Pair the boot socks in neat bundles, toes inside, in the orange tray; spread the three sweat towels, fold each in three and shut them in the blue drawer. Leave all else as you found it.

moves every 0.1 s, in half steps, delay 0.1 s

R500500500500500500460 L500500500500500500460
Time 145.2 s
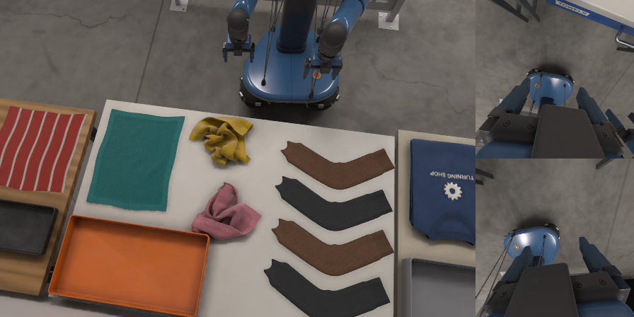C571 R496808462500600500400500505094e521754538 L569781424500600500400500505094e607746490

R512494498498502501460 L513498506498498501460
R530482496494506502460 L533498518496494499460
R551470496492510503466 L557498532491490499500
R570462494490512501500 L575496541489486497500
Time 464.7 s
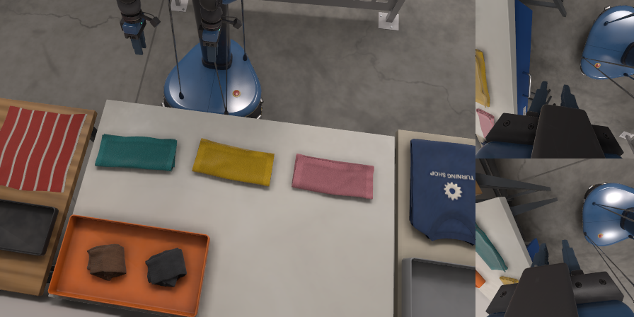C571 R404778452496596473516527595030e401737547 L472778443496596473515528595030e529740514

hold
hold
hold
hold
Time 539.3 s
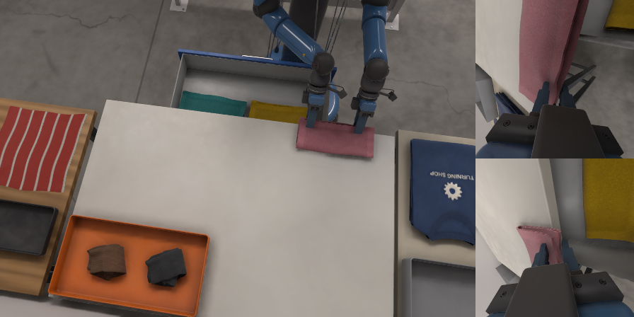C571 R561798383491581442513559580022e522757484 L604798376491581442512559580023e622757489

R500498498502500500494
L500500498500500500494
R500500500500500500494
L500502500502500500496
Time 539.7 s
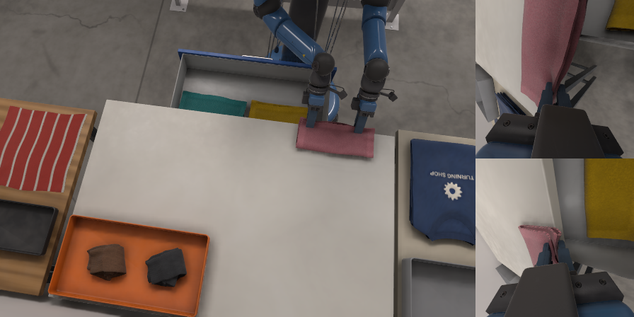C571 R561797382491581442513559580012e523757483 L604797376491581442512559580012e622757488

R500502500500500500496
L500504500500500500497
R500504500500500500497
L500504502
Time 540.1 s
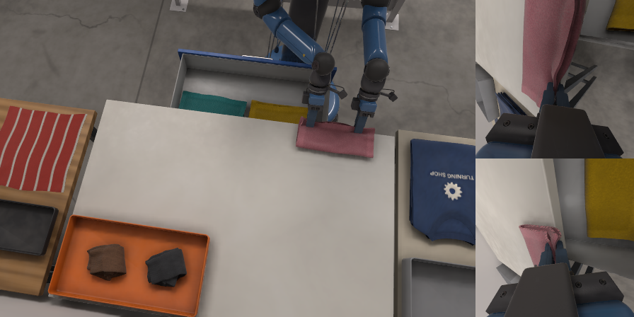C571 R561797382491580441513559579008e523757483 L604797375491580441512559579008e622757488

hold
hold
R499492504502500500500 L501492504
R500474508504500499500 L502474508504500499500
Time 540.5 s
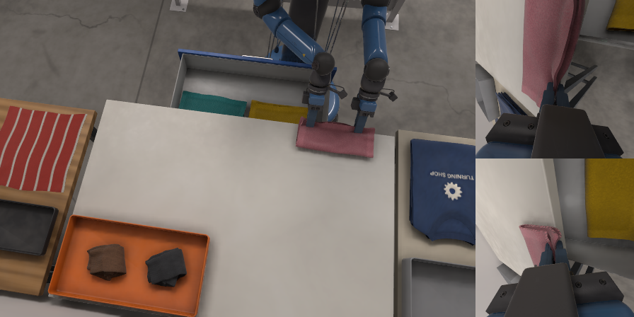C571 R561796383491581442513559580008e522757484 L604796376491581441512559580008e622757489

R500454516504500501497 L502454516504500499497
R498436525504500499500 L500436525504500499500
R492430533506500499500 L490430534506500499500
R481434540508500500500 L479434540508500498500
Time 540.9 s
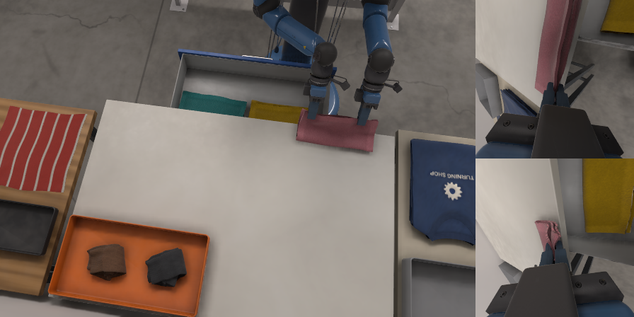C571 R559782389492583445513555582007e522757484 L603782382492583445513555582007e623757489

R463450542508500500500 L463450542506500500500
R446472540506500499500 L446470540506500500500
R433486536504500499500 L433486538506500499500
R427494531504500501500 L426494533504500499500
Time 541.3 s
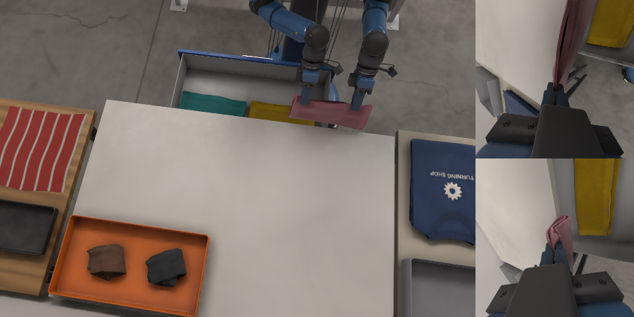C571 R547776398492586449514552585007e517758491 L590776391493586449514552585007e624757488

R424498525504500501500 L422498526504500501500
R422500520 L422500520
R421504516 L423504513
R422508511 L422508511
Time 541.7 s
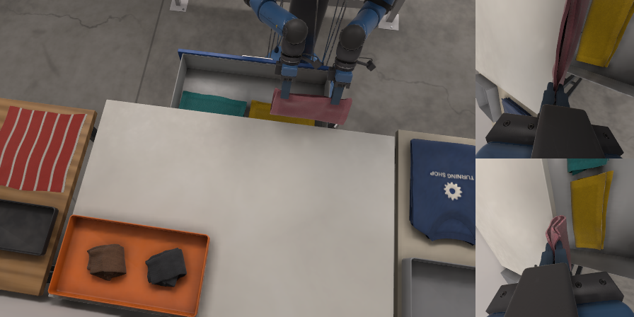C571 R529777402493586450513550585007e513758500 L573777395493586450513551585007e623758483

R424514509 L422516509
R425522507 L423524507
R439540503 L441540503
R462562495 L464560497
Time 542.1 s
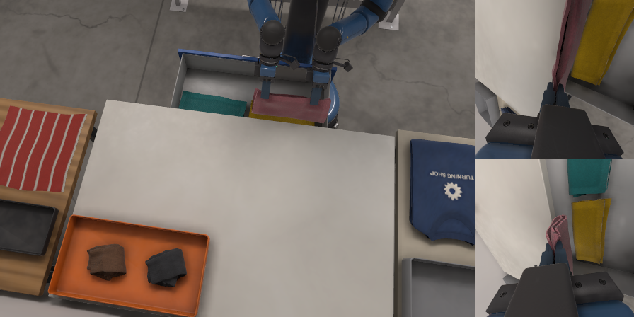C571 R515784403493586450514550585007e513757507 L558784396493586450513551585007e619758477

R482574492 L481574490
R493576489 L493578489
R498566492 L500566492
R499550496 L501548496
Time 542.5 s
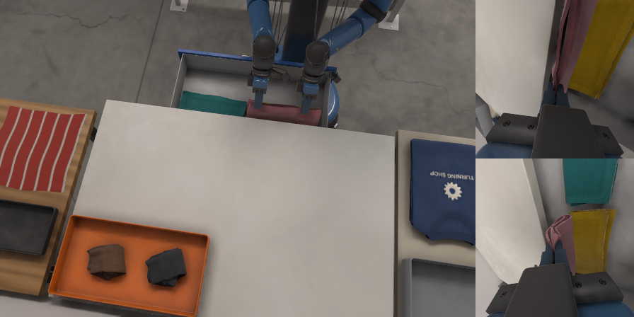C571 R513798401492586450513550585007e514757509 L557798394492586450513550585007e619758477

R500528498 L500528498
R500510500
hold
R500498502502500500500
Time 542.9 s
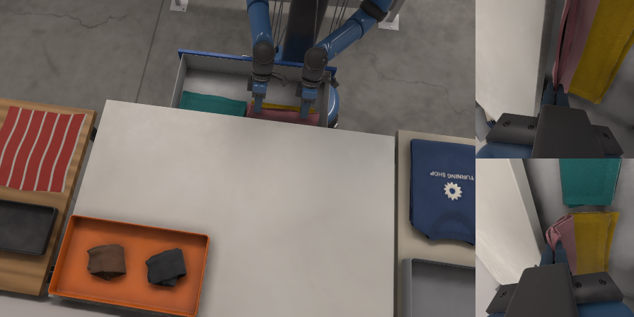C571 R513802401492586450513551585007e514757509 L556802394492586450513551585007e619758478

R500498500
hold
L500500500
hold
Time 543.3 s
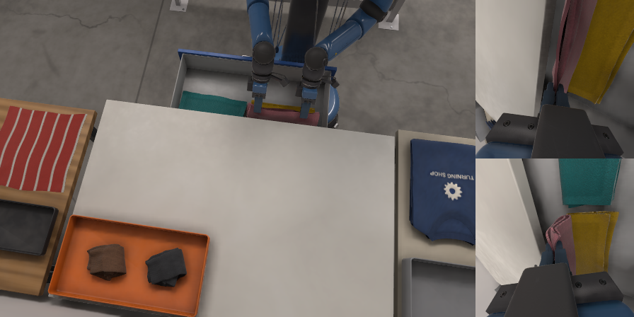C571 R513802400492587451514550586007e514757509 L556802394492586450513550585007e619758478

hold
hold
L502500500502500500500
hold
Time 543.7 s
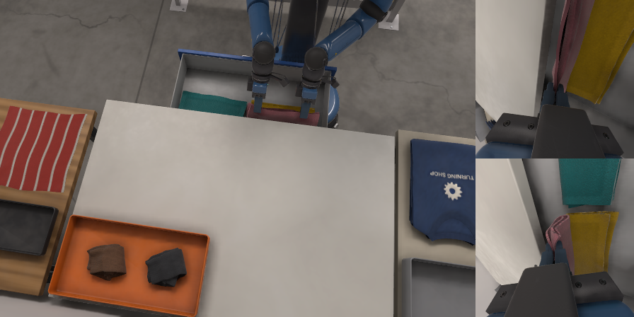C571 R513802400492587451514550586007e514757509 L557802394492587451513550586007e619758477

hold
hold
hold
hold
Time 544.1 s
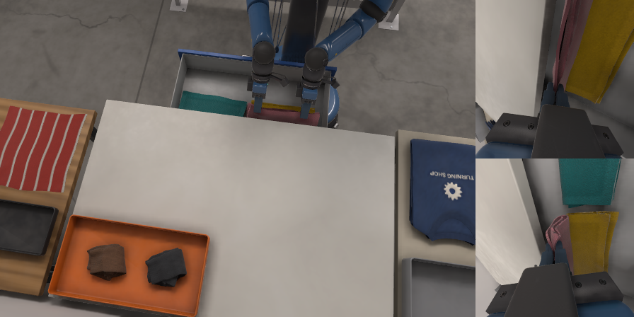C571 R513802400492587451514550586007e514757509 L557802394492587451514550586007e619758477

hold
hold
hold
hold
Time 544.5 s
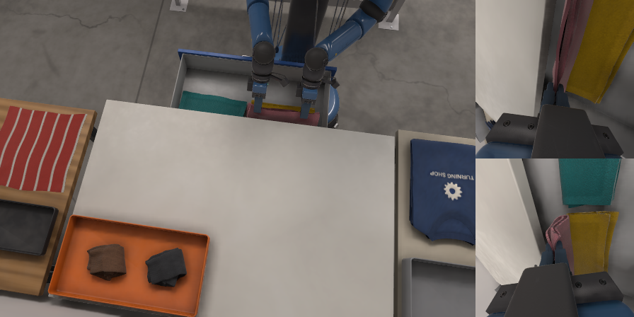C571 R513802400492587451514550586007e514757509 L557802394492587451514550586007e619758477

hold
hold
hold
hold
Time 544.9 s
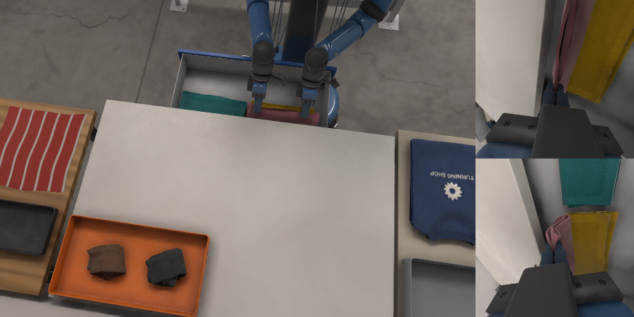C571 R513802400492587451514550586007e514757509 L557802394492587451514550586007e619758477

hold
hold
hold
R503510489 L503508489
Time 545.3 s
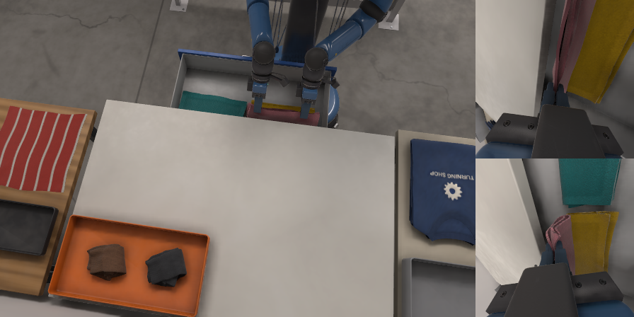C571 R513802400492587451514550586007e514757509 L557802394492587451514550586007e619758477

R505520480 L505518478
R504524484 L504524483
R500524494 L503526495
R501524506 L502524508
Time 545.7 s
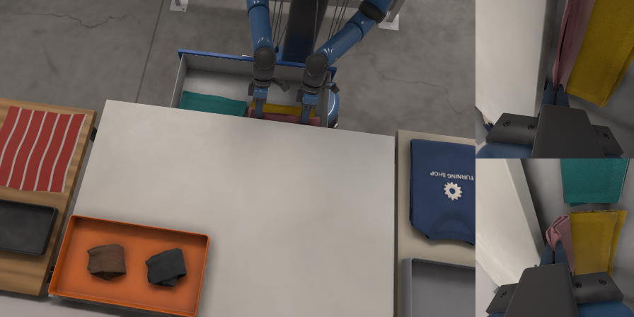C571 R514807397492587451514550586007e514757506 L557807390492587451513550586007e618758476

R502522518 L502522518
R505522528 L505522528
R506522532 L506522532
R505524536502500500500 L505524536501500498500
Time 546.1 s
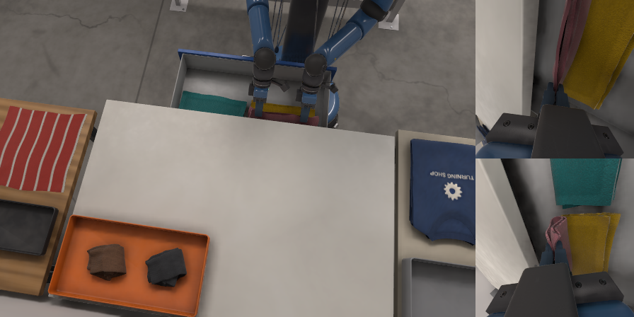C571 R515813404492587451514550586007e513757511 L558813397493587451514550586007e621758479

R506528540504500499500 L506528540503500495500
R506530542506500499500 L506530540507500494500
R505532538510500499500 L507532537509500494500
R507534535512500499500 L507534535511500495500
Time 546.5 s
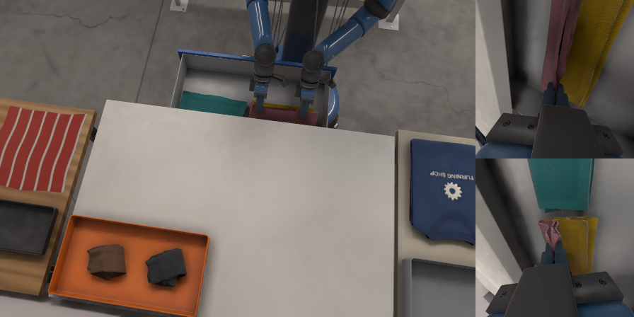C571 R516819411493589455514546588007e512756517 L560819404496589454516546587007e623758481

R506536532512500497500 L506536532513500495500
R504536526512500497500 L504534526511500493500
R503530520512500499500 L501530520509500494500
R501516512 L501518512
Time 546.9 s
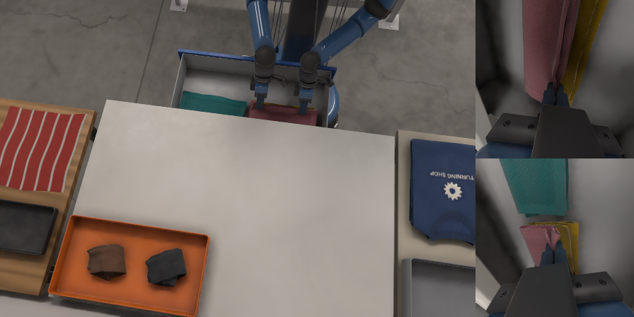C571 R517827417494593463515538592007e512755517 L560827410500592461517538591007e623758481

L501504504504500499500
hold
hold
hold
hold
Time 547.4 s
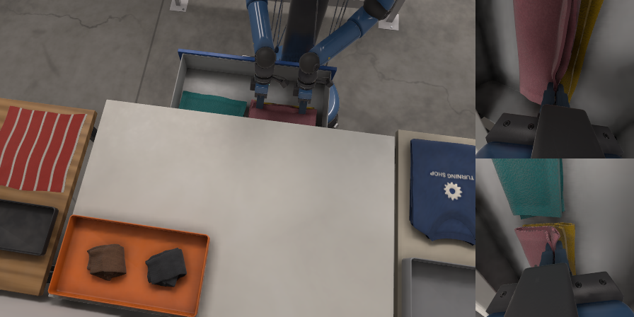C571 R517827418494593463515538591007e512755517 L561827411500592462517537591007e623758481

R501502504 L501502504
R502502508 L502502508
hold
hold
hold
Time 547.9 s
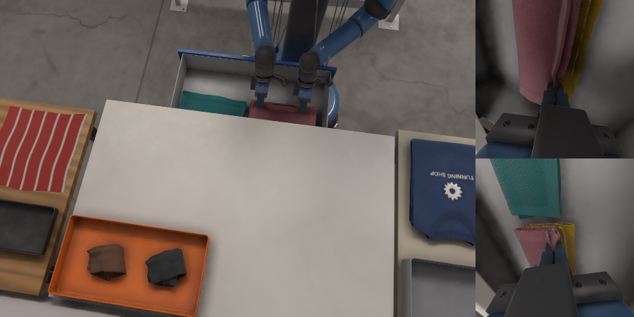C571 R517827418494593463515538591007e512755518 L561827412500592462517537591007e623758481

R498502500500500500515 L500502500500500500515
hold
R500500502502500500500 L500500502
hold
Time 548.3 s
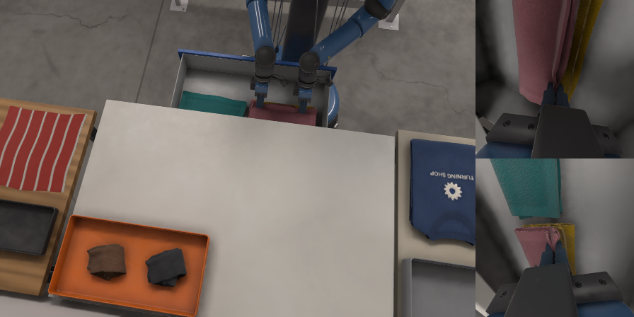C571 R517827419494593463515538591011e512755518 L561828412500592462517538591018e623758481

hold
hold
hold
L500498500
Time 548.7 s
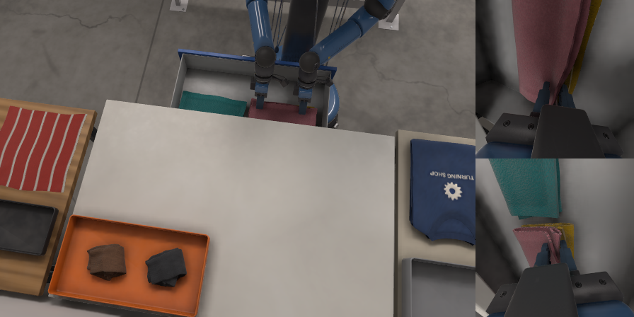C571 R517827419494593463515537592022e512755518 L561828412500592462517537591022e623758481

hold
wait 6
R501498506504500499500 L500498506504500499500
R501496514510500498500 L501496512510498498500
R503496520516500498500 L503496520516498498500
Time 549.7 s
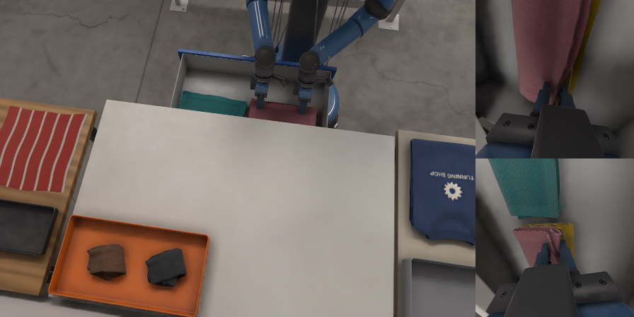C571 R517827420495594466515534593022e512755518 L561827413502594465517534592022e623758481

R504496526518500498500 L504498526520498497500
R505496530518500498500 L506496532520500497500
R504492532518500498500 L506492533518500498500
R504474526516500496500 L504474526514498497500
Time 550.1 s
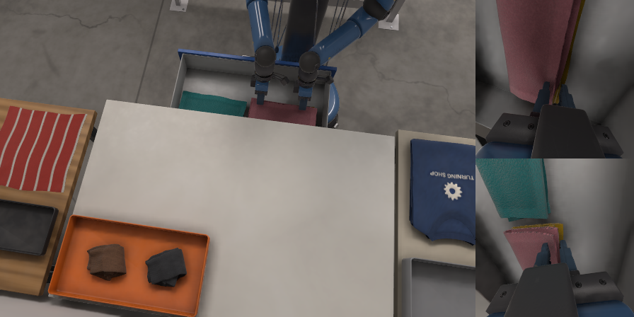C571 R518826426496597478515522596022e512755517 L562826419503597477517522596022e623758481

R504452516512500497500 L502452516510498498500
R502432508 L500432508508500500500
R501416504504500499500 L501418504
R501414504 L501414504502500500500
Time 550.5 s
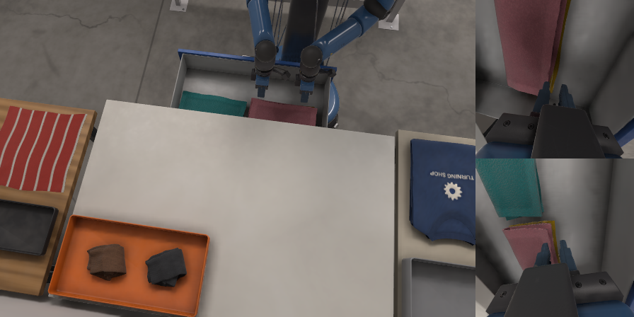C571 R519811429498599485516515598022e512755517 L562812422504599484517515597022e623758481

R501422504502500501500 L501422506
R501454504 L500452502
R500486500 L500486500
hold
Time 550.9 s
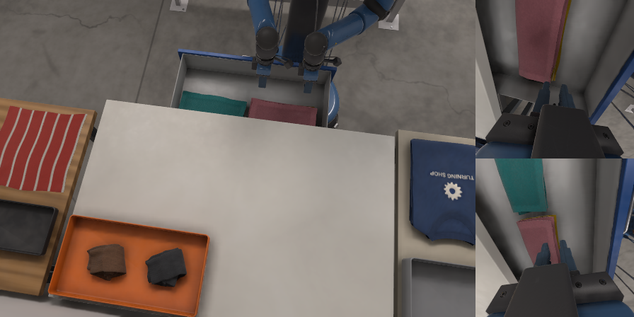C571 R519801430498599486516514598022e512756516 L563801423504599485517514598022e622758480

hold
B499500500
B490500500
B476500500
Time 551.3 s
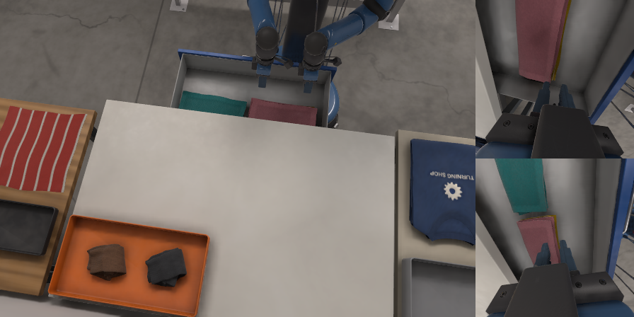C571 R519801430498599487516514598022e512756517 L563801423505599485517514598022e622758481

B465500500
R501494512 B465500500
B476500500
hold
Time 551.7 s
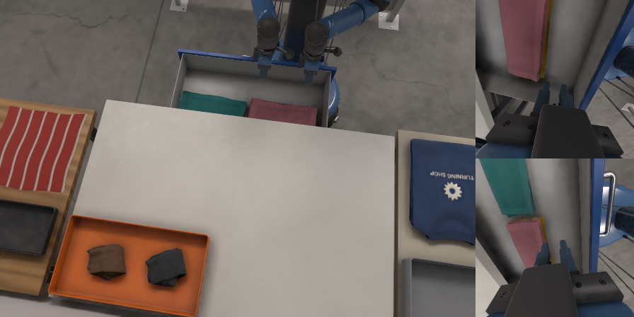C571 R521800445497599486516514598022e515756531 L565801438505599484517515598022e624758495

hold
hold
hold
hold
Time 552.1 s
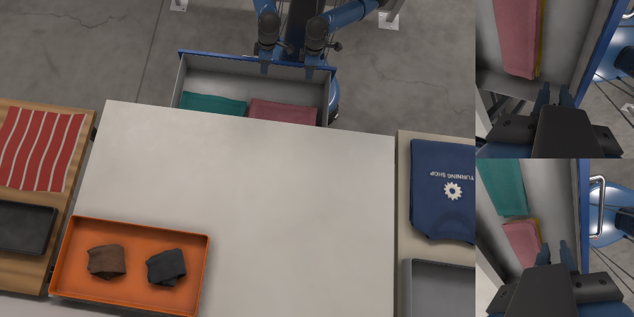C571 R521801442498599487516513598022e515756530 L565802435505599486517513598022e624758494

hold
hold
hold
L499502494
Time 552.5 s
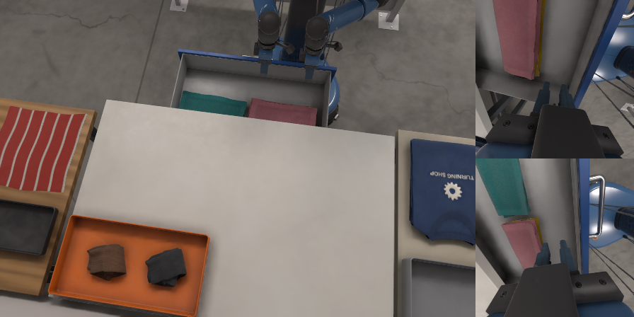C571 R521800445497599486516514598022e515756531 L565801438504599485517514598022e624758495

hold
R498498509500500500506 L508496500500500500540
R489494532498500500500 L527488501497500503540
R480492551 L548480502495500503540
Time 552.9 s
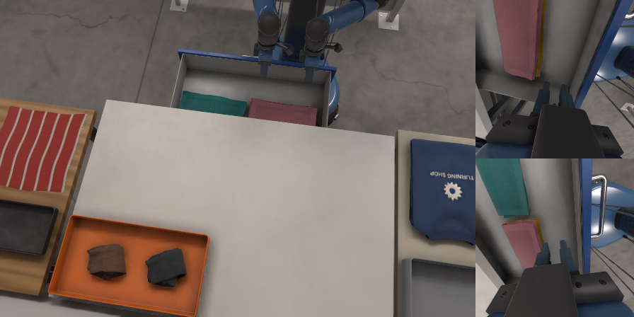C571 R520800447497599486516514598025e515755534 L567800437504599484517515597028e626758496

R474492568496500501500 L570474499493500504540
R470496578494500500500 L586472497491500506540
R468500578 L592472495491500506538
R469506574498500500500 L592474497491500504500
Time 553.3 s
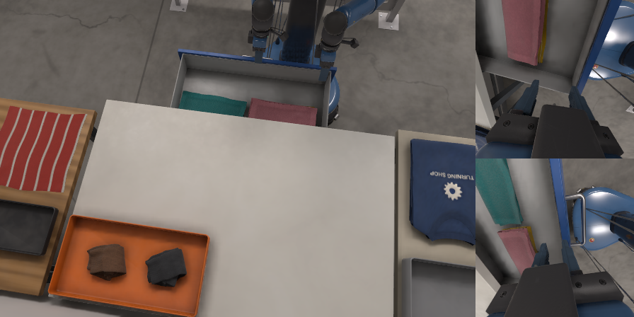C571 R513799463498598483516517597028e519748553 L585794437499598479516521596068e635756509

R470516568499500502500 L592476495491500504500
R472530552499500502500 L590480496491500504500
R478552528498500500500 L587484494492500502500
R486564510 L575488495492500502500
